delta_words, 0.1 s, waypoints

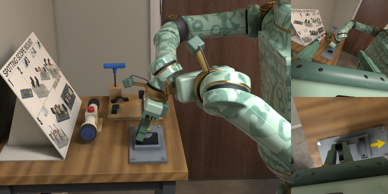R -24 614 1246, -35 94 -2, -2 1 100, 18. L 87 339 959, -22 18 96, 96 -10 24, 110. Base. Camera 666, -1 37 93, 100 1 0

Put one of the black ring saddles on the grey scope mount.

R down 3 ccw 1 close 17 L right 0 tipaway 0 B500500500
